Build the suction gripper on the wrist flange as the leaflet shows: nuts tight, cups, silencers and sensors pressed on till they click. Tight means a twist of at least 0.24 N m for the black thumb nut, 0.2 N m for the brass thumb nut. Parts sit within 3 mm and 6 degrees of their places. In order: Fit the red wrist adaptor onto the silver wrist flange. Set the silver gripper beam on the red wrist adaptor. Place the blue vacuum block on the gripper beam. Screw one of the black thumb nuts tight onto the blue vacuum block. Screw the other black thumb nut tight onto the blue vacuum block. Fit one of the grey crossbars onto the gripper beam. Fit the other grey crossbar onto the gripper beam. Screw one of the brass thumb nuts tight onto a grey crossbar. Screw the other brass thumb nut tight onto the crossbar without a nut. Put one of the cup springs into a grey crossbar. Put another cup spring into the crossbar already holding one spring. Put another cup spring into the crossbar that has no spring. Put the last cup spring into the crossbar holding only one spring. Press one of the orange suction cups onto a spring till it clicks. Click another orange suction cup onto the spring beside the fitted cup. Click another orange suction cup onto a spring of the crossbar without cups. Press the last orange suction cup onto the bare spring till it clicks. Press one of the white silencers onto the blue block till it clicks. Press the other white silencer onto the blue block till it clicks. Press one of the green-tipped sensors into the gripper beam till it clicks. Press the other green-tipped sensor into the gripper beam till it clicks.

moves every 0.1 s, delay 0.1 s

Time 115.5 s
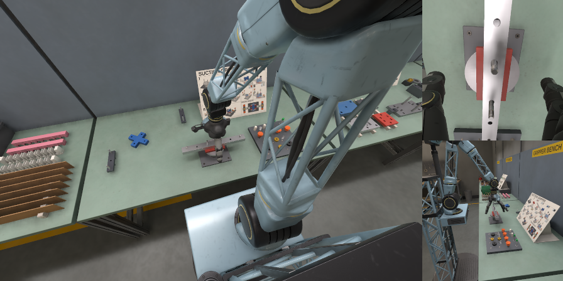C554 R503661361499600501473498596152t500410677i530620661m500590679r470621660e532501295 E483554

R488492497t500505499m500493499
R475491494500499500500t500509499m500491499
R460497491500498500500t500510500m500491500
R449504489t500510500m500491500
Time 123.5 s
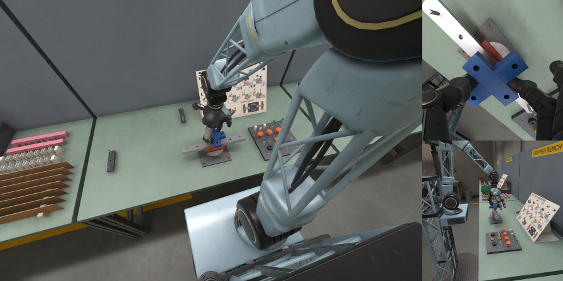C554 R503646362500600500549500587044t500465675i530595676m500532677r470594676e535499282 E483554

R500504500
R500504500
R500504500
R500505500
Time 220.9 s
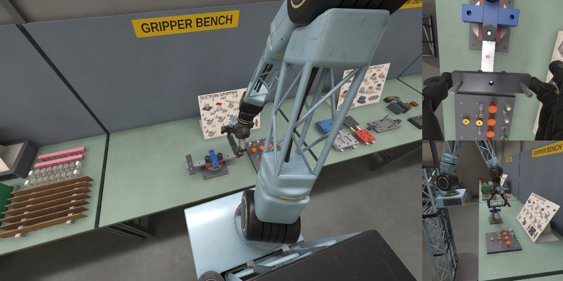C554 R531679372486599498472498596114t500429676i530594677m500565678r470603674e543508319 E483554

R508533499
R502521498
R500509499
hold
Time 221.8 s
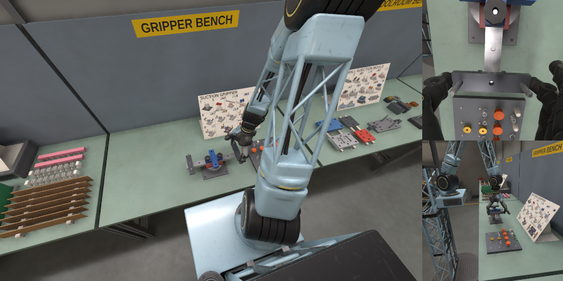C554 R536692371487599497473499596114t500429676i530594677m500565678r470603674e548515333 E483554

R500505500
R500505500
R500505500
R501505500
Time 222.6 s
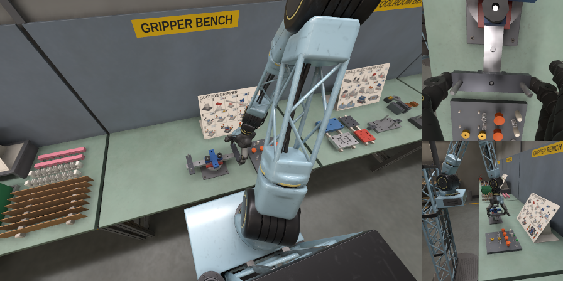C554 R536696371486599497473499596114t500429676i530594677m500565678r470603674e550518337 E483554

R500505500
R500505500
R500505500
R500503500
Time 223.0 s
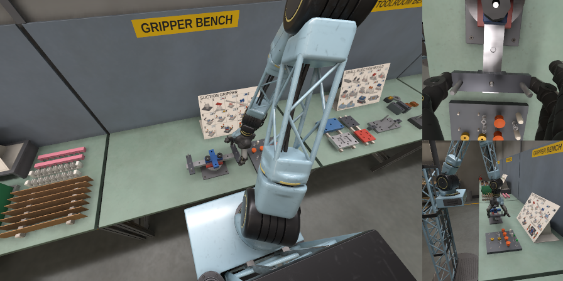C554 R536699371486599497473499596114t500429676i530594677m500565678r470603674e551519339 E483554

R500501500
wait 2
Rt500513501m500481500r500503498
Rt500501500m500498500r500501500
Rt500499500m500501500
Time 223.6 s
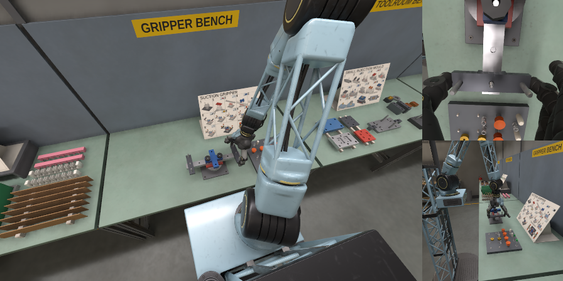C554 R536700371486599497473499596114t500428676i530594677m500566678r470602674e551520340 E483554

hold
Rt500499500m500500501r500500501
Rr500501500
Rt500495501i500504498m500504500r500503498
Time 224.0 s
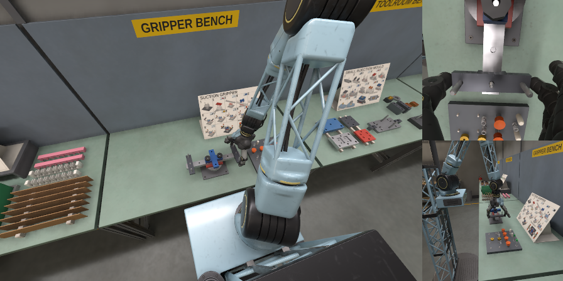C554 R536700371486599497473499596119t500426676i530594677m500568678r470602674e551520340 E483554

Rt500491501i500516491m500509500r500512492
Rt500493500i500517491r500513491
Ri500516490m500505500r500513491
Rt500500499i500514490r500511491
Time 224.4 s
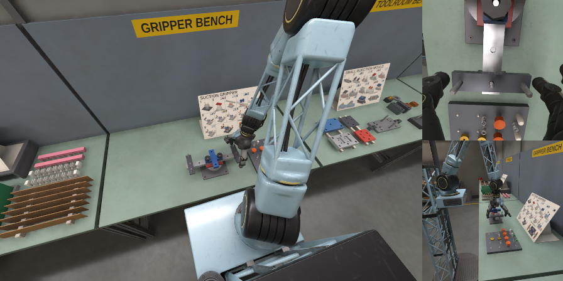C554 R536700371486599497473499596134t500419676i530609669m500576678r470614666e551520340 E483554

Rt500501500i500513490r500508493
R501494500t500502500
R502482500t500502500i500505496
R507476499501504500500t500502500m500498500r500505495
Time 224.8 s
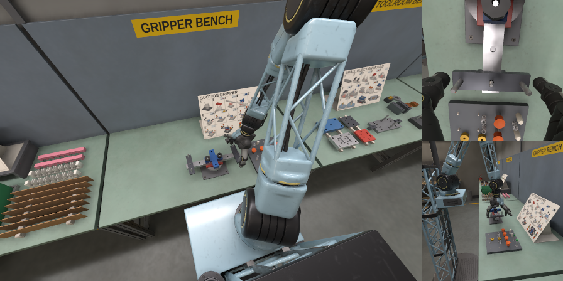C554 R536698371486599497473499596134t500420676i530623658m500577678r470620661e551520339 E483554

R515481498501511499500t500505500m500494500
R525493498500519498500t500508500m500491500
R533505499500528498500t500510500m500489500
R539513498500535497500t500509500m500489500
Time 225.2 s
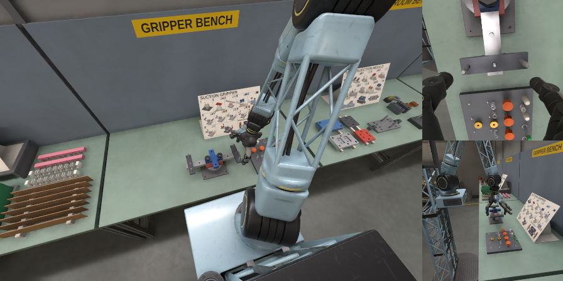C554 R543692371487599501493498600120t500426676i530624657m500570678r470620661e550514331 E483554

R543516497499537497500t500507500m500489500
R544517498499536496500t500506500m500489500
R545518498499536496500t500507500m500489500
R545518498498537496500t500508500m500489500
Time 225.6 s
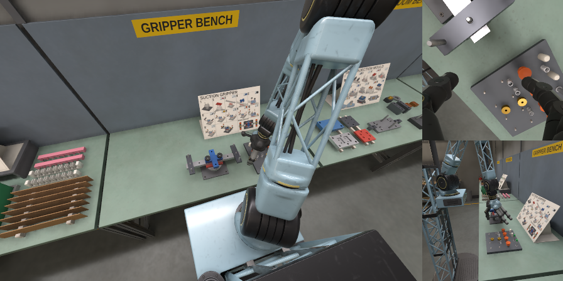C554 R561699370493600505544499590099t500434676i530624657m500556678r470620661e556518335 E483554

R545518498498537497500t500509500m500489500
R545518499498536497500t500509500m500488500
R545518498498536497500t500509500m500488500
R541516498497533497500t500509500m500488500
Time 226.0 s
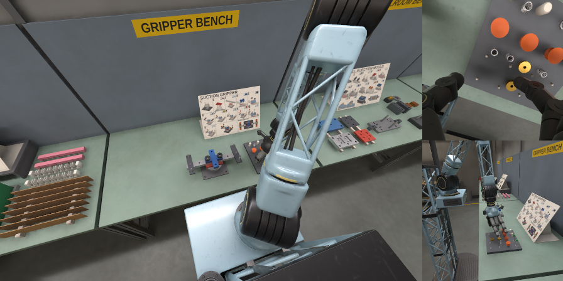C554 R580706369498600504584499554076t500443676i530624657m500542678r470620661e563524343 E483554

R533513499498527498500t500509500m500488500e498516521
R522509500499518498500t500510500m500494500e497512515
R511504500499508499500t500511500m500495500e498506508
Rt500511500m500496500e498501502
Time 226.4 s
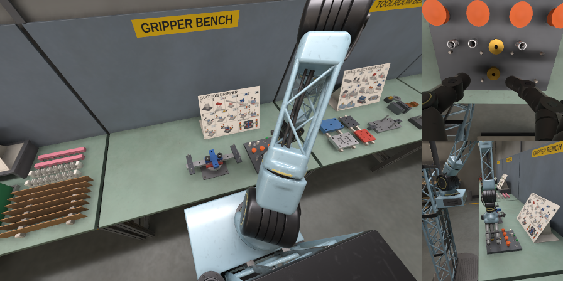C554 R593711368501600501598499522054t500454676i530624657m500531678r470620661e564530351 E483554

R499499500500500499500t500512500
R499500500t500512500
Rt500505499i500499501m500493498r500504496
Ri500500499m500500499r500505495
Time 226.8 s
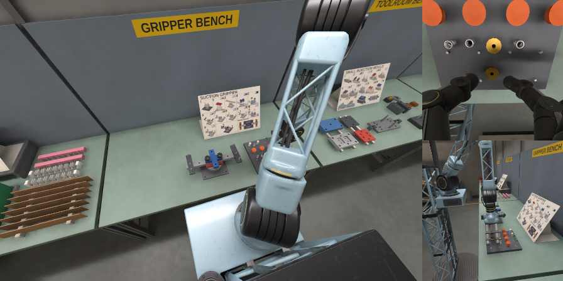C554 R593711368502600501598498522037t500467676i530624657m500527678r470620661e564531351 E483554

R500502500t500503499m500501500
R500507499500499500500t500503500i500501499r500503497
R500512499
R500515499r500503497
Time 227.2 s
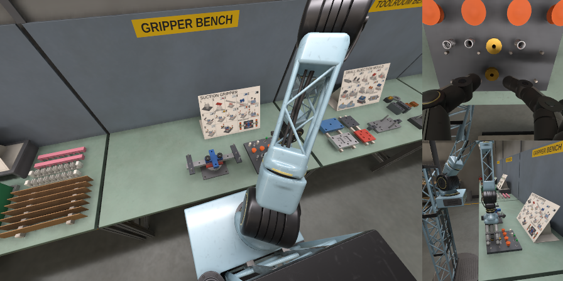C554 R593713368502600501597498522034t500469676i530625656m500526678r470618663e565532352 E483554

R500514500t500502500m500497500r500507494
R500511500t500505500m500496500
R501507500m500495500
Rt500505500m500496500
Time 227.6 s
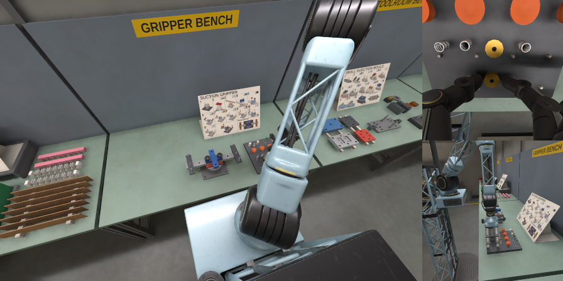C554 R593719368502600500597498523028t500473676i530625657m500524678r470622660e571536354 E483554

R500501500t500504500m500496500
Rt500505500m500495500
Rt500499500m500499500
Rt500503499i500498502m500495498r500501499
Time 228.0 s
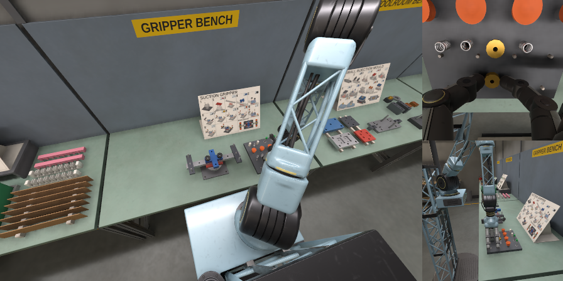C554 R593719368501600501597499523022t500475676i530625657m500521678r470623658e572536354 E483554

R500495501t500507498i500493506m500490496r500497503
R497483501t500510497i500493506m500486495r500493506
R488473500500498500500i500492506r500490508
R473471500500494500500t500510497i500492506m500486495r500491507
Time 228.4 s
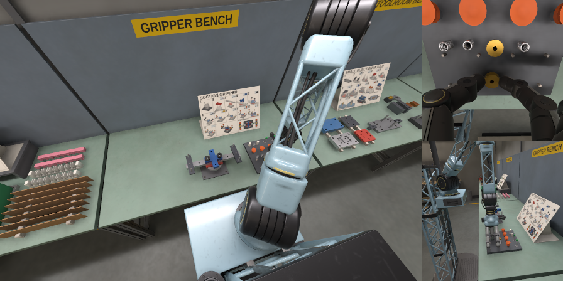C554 R592714368501600501597498523019t500476676i530619662m500519677r470619662e569534353 E483554

R461475501500491499500i500492506r500492505
R454478503499490499500i500492505r500495504
R451478502499490500500t500509497i500492505r500494504e456482483
R448478502500490500500i500492505r500493504e465480477
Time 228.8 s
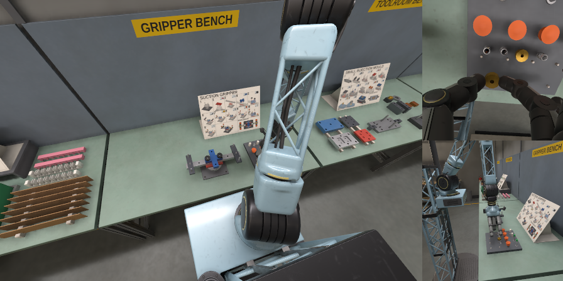C554 R576704369502600501594498535019t500477676i530609669m500519677r470610669e551525347 E483554

R449478502500490500500i500492505r500496502e469481473
R448478502499489501500i500492504r500497501e470482472
R448477503499489501500r500496502e474483471
R449477502500489501500i500496502r500495503e479484471
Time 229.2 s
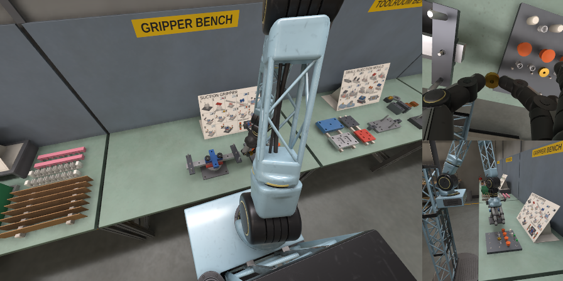C554 R554694370502600501587498549019t500477676i530599674m500519677r470603672e537517336 E483554

R454483501500491500500i500496502r500494503e485488476
R464494501500493500500
R477503502500495501500
R490504501
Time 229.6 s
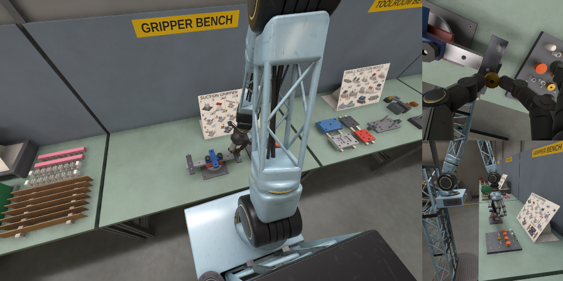C554 R537689370502600502581497559019t500477676i530595676m500519677r470597676e529512327 E483554

Rr500498500
hold
hold
R500501501
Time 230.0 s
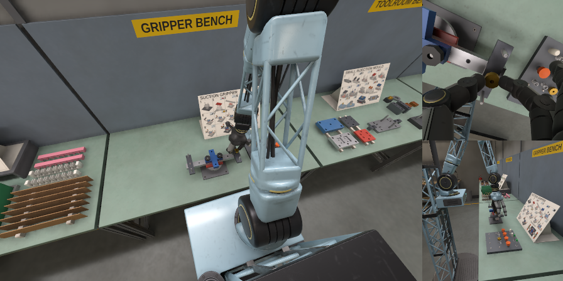C554 R535690370501600502580498560019t500477676i530595677m500519677r470594676e528513328 E483554

R501502500
R501503500
R500504500
R500505500
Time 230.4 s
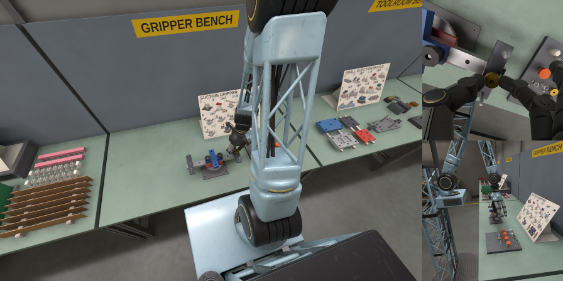C554 R536691370501600502580498560019t500477676i530595677m500519677r470594676e529513329 E483554

R500505500
R500505500
R500505500
R500504500
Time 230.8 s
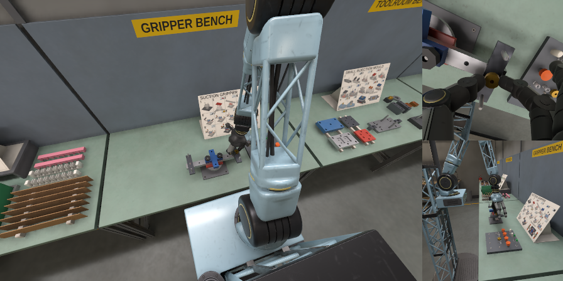C554 R536693370501600502580498560019t500477676i530595677m500519677r470594676e529514331 E483554

R500500500
hold
hold
hold
hold
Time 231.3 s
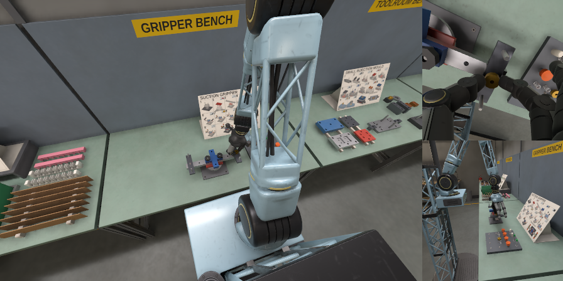C554 R536693370501600502580498560019t500477676i530595677m500519677r470594676e529515332 E483554

hold
R503500503499500501500m500488496
R506500507t500504499m500495499
R504500517499500501500t500501500m500501500
R499500524t500502499
R484501511t500504499m500504501
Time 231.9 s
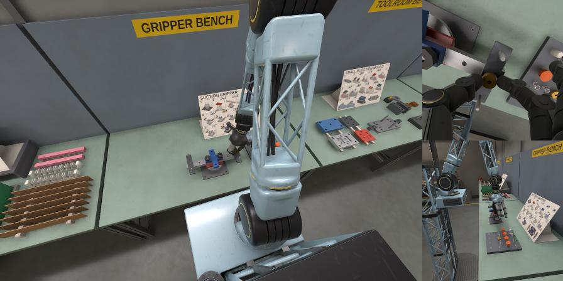C554 R536693373500600500580500560022t500471677i530594677m500516677r470594676e531515334 E483554

R474501488t500504498m500503500
R487499477t500499499i500509496m500505500r500509496
R510499480t500499500i500517491r500516492
R519501477i500517490m500501500r500516491
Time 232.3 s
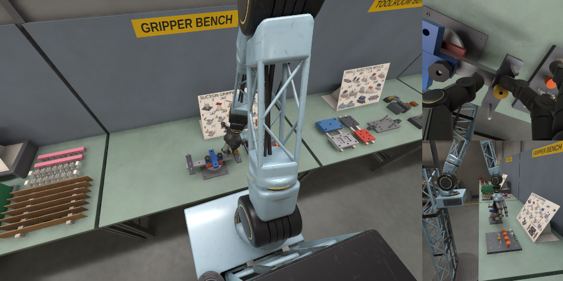C554 R530693372500600501580500560026t500474675i530596676m500524678r470596675e527515333 E483554

R516500472499501500500i500512492m500496499r500512492
R519500490m500493499
R527500515m500493498
R515501524i500506495m500498500r500506496
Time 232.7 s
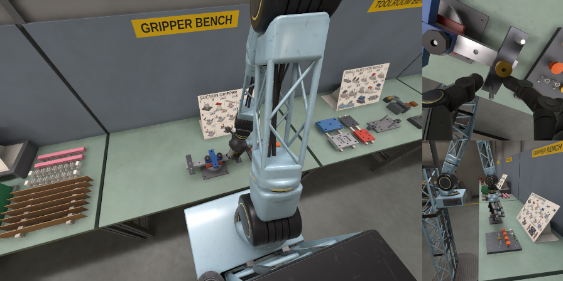C554 R537693365500600501580500560029t500473676i530614666m500526678r470613665e532514331 E483554

R491500519i500508494m500501500r500507495
R481499523r500507495
R485500529
R482501510t500505498
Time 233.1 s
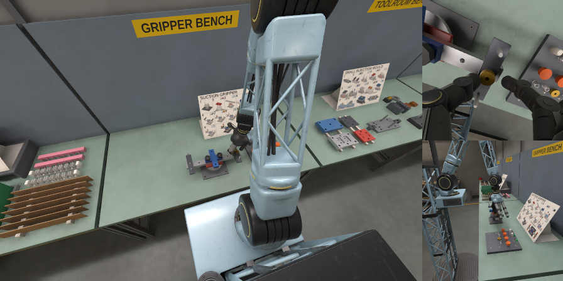C554 R538693373500600500580500560032t500469677i530622660m500524678r470620660e532515334 E483554

R473500485t500506498
R486499476t500503499i500501499
R510499481t500501500r500501499
R519501479t500499501i500502498
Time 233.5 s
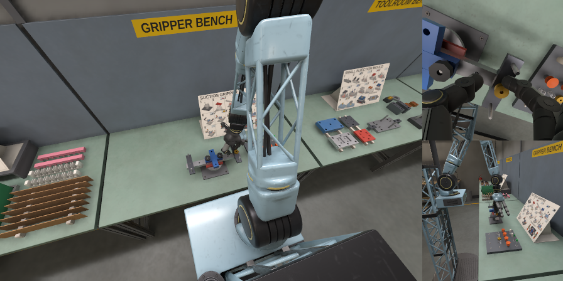C554 R530693372501600500580499560030t500473675i530622659m500527678r470623659e527515333 E483554

R515500473i500503497m500495499
R519500490m500493499
R528500514m500493499
R515500524i500504496m500498500r500501499
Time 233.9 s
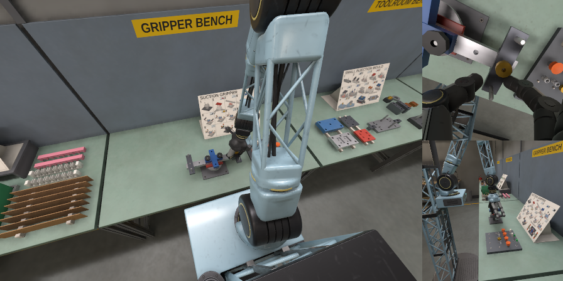C554 R537693365500600501580500560030t500472676i530622660m500526678r470623658e532514331 E483554

R490500519m500501500
R480499522t500502499
R485500529
R482501510t500506498
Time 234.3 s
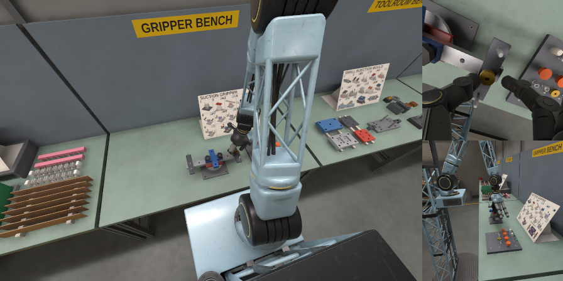C554 R538693373500600500580500560032t500469677i530622660m500524678r470624657e531515334 E483554

R473500485
R486499476t500503499i500505496
R510500481t500500501
R519501479t500499501i500503497
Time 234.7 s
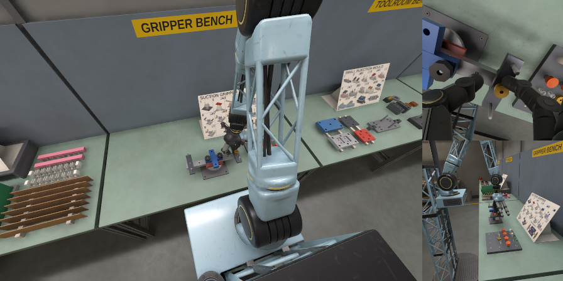C554 R530693372501600500580499560030t500474675i530622659m500527678r470624657e526515333 E483554

R515500473m500495499
R519499490i500499500m500493499
R528500514
R515501524m500498500
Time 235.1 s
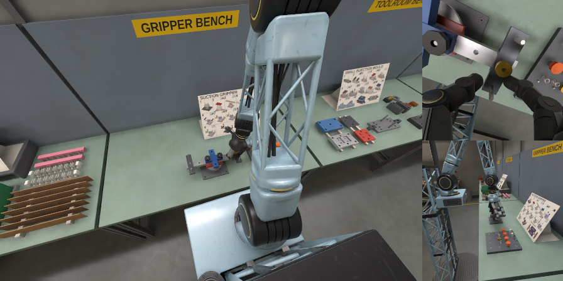C554 R537693365500600501580500560030t500473676i530625657m500526678r470624657e532514331 E483554

R490500519i500501500m500501500
R480499522i500500501
R485500529t500504499i500500501
R482501510t500505498
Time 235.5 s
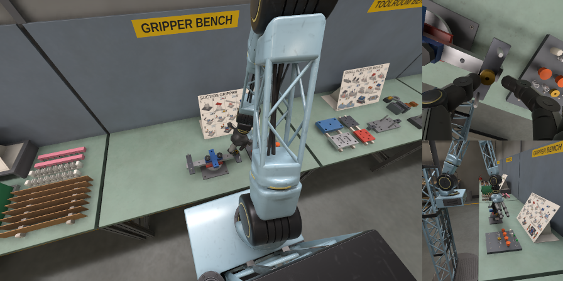C554 R538693373500600500580500560032t500469677i530626656m500525678r470624657e531515334 E483554

R473500486t500506498
R486499476t500502499i500501499
R510500481
R519501478
